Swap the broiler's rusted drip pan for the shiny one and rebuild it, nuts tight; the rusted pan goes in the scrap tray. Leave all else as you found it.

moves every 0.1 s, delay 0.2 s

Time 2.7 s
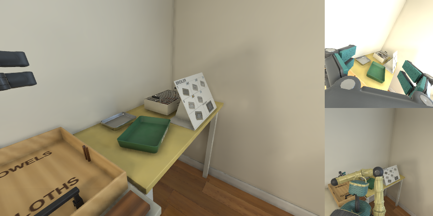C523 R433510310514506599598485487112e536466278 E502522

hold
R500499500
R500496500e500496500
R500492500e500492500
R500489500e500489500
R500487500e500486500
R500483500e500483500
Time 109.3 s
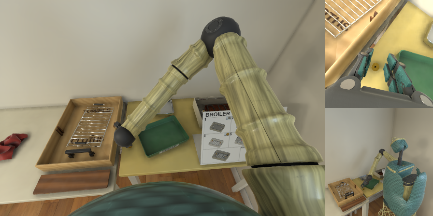C547 R453671353479586547591500541039e548544364 E496547

hold
hold
R500487500
R501475500499500500500
R507469502498503501500
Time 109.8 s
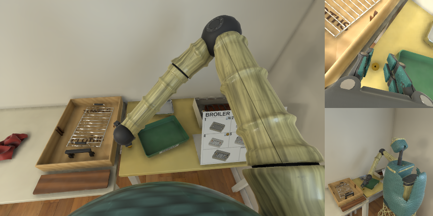C547 R453671353479587546591500541039e548543364 E496547

R515472505497506503500
R530479511495512505500
R544488515493518507500
R552493517492521508500
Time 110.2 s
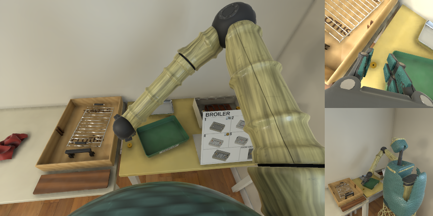C547 R457659354480587544593503537039e556534362 E496547

R553496518491522508503
R552497518491522508500
R552497517492522507500
R553496518492522506500
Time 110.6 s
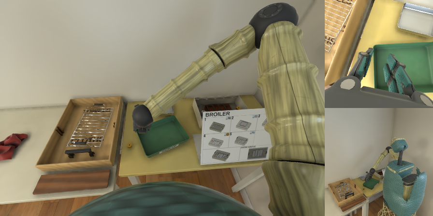C547 R474656360481590540598515512039e584535359 E496547

R553496518492523506500
R552496517492523506500
R552496517492523506500
R552496518493523505500
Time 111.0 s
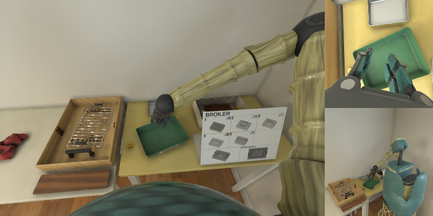C547 R500654369484593534593526473042e612538351 E496547

R552496518493523505500
R552496518493523504500
R552496517493523504500
R552497517493524503500
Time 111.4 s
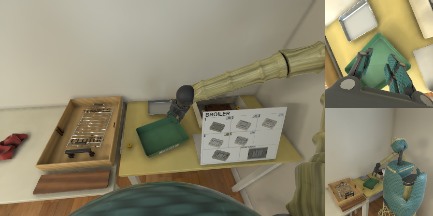C547 R523652376486595528575529440042e634541338 E496547

R552496517493524503500
R551496518493524503500
R551496518494524503500
R552496518494524502500
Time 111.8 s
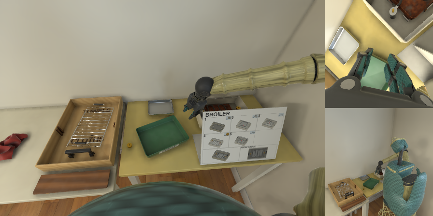C547 R545651384489597522547525415042e650544324 E496547

R552495518494524501503
R551496517494524501500e517509480
R551496517494524501500
R552496518495524501500
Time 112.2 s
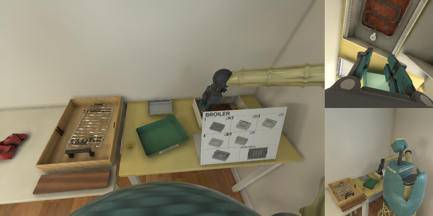C547 R568649392492598516513517402043e660547313 E496547

R552495518495524500500
R551495518495524499500
R551496518495524499500
R551496518495524499500
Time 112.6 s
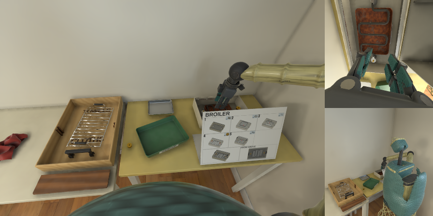C547 R591647399494599510477509403045e666550306 E496547

R551497517495524499500
R551500517496524498500e501504500
R548507516496523497500
R536523513497517498500
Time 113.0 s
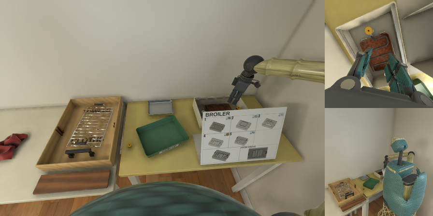C547 R613646407497600504444501417045e668550303 E496547

R521536508499510498500
R510536503500505498500
R502525500
R498512499
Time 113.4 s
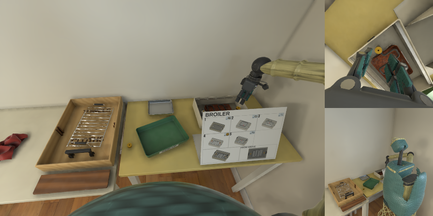C547 R630655412499600500424499435045e666554306 E496547

hold
R498500500500500500500
hold
hold
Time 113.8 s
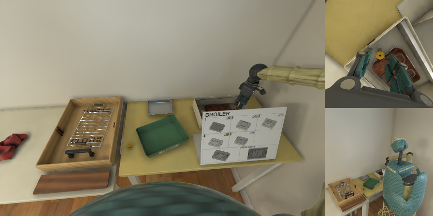C547 R631662413500600500423500436045e666556308 E496547

hold
hold
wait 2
R498499499
hold
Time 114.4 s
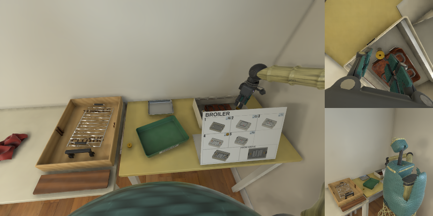C547 R630662413500600500423500436045e666556308 E496547

hold
R500499500
R500499500
R499503499500500500490
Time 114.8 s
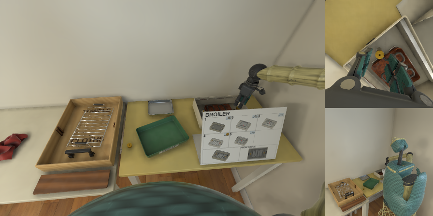C547 R630662413500600500423500436045e666556308 E496547

R499511497
R500516497500500500491
R500515497
R500513498
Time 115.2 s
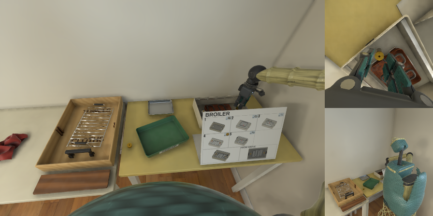C547 R630665412500600500423500436034e666556309 E496547

R500512499501500500500
R499509499
hold
R499500500
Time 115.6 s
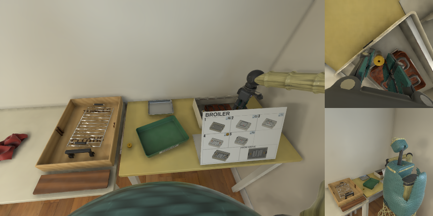C547 R631671411500600500423500436034e665558310 E496547

hold
R499499500500500500466
hold
hold
hold
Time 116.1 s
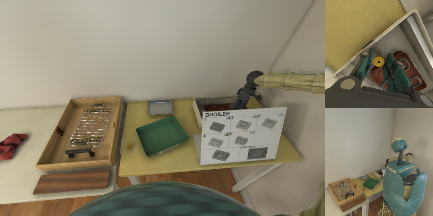C547 R630672411500600500423500436031e665559310 E496547

hold
hold
R500499499500481500500
R500499499500462500500
R500499500500454500500e502506498
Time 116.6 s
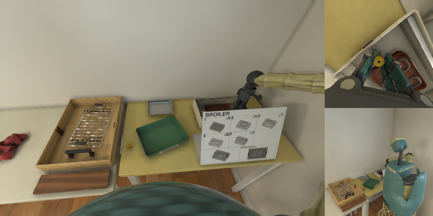C547 R630672411500600500423500436024e665559310 E496547

R500499500500451500500
R500499500500450500500
R500499500500450500500
R500499500500449501500
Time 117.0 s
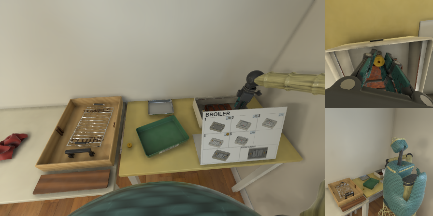C547 R630671411500600500477500403024e666560309 E496547

R500499500500449501500
R500499500501450501500
R500499500501450501500
R500499500500450501500
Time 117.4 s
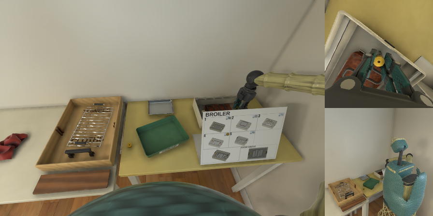C547 R630671411500600500550500413024e666561309 E496547

R500499500500450501500
R499499500500449501500e503506496
R500499500500449501500
R500499500500450501500
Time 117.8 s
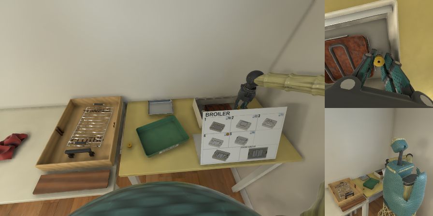C547 R630671411500600500596500470024e666562309 E496547

R499499500500450501500
R499499501500450501500
R499499500500450501500
R499499500500449501500
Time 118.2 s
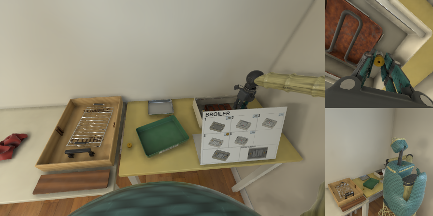C547 R631671411501600500590499544024e667564308 E496547

R499499500500449501500
R499499500500450501500
R499499500500450501500
R499499500500450501500e501506500
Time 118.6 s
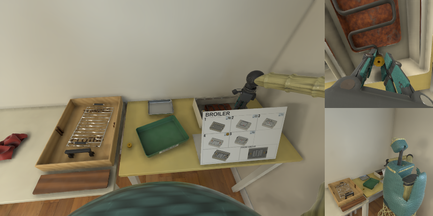C547 R630671411501600501535499594024e667564307 E496547

R499499500500449501500
R499499500500449500500
R499499500500450500500
R499499500500450500500
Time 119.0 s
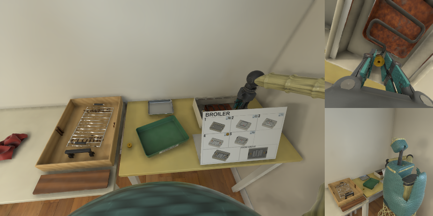C547 R631671411500600501470500596024e668566307 E496547

R499499500500450500500
R499499500500451500500
R499499500500453500500
R499499500500466500500
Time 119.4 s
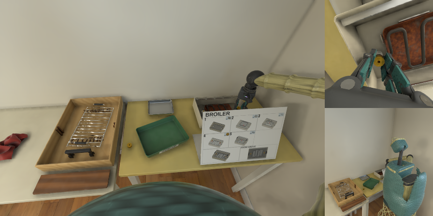C547 R630671412500600500409500541024e668566307 E496547

R500499500500485500500
hold
hold
R500499500500519500510e501503499
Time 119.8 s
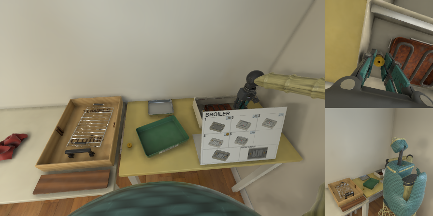C547 R630671412500600500400500493024e668566307 E496547

R500499500500537500509
R500499500500547500500
R499499499500551500500
R498499499500552500500
